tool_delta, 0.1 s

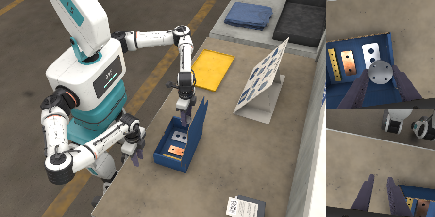R -188 1085 705, 0 100 0, 40 0 92, 30. L 40 1057 909, 1 100 0, 39 -1 92, 55. Base. Camera 1187, -5 73 68, 100 7 0

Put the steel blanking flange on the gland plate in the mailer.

R500500500 L501475507501501500490 B500500500
